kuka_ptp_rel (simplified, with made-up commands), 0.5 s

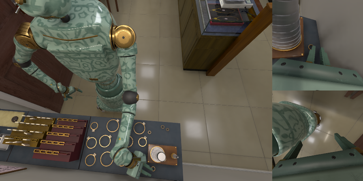R joints 6 55 -73 85 -138 31 0, 127 -320 546, -10 23 -97, 48 -84 -25, 110. L joints 50 6 -12 56 -9 -92 -66, 670 385 884, 40 70 -60, 92 -32 24, 16. Torso joints 328. Base. Camera 539 338 1650, -40 -6 -92, -6 100 -4

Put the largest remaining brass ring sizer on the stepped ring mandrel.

R: PTP_REL {A1 0.01, A2 0.00, A3 -0.01, A4 -0.03, A5 0.07, A6 -0.04, A7 -0.05}
L: PTP_REL {A1 -0.34, A2 1.58, A3 -0.26, A4 -1.47, A5 0.09, A6 2.69, A7 -0.28}
